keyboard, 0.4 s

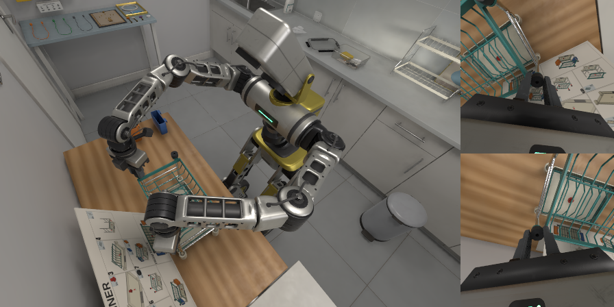R -274 633 386, 0 100 0, 90 0 -43, 25. L -112 634 171, 0 100 0, -8 0 -100, 24. Base. Camera 852, 5 79 60, 100 -7 0

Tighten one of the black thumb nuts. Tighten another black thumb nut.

R> f1 e48 x25 L> e48 x24
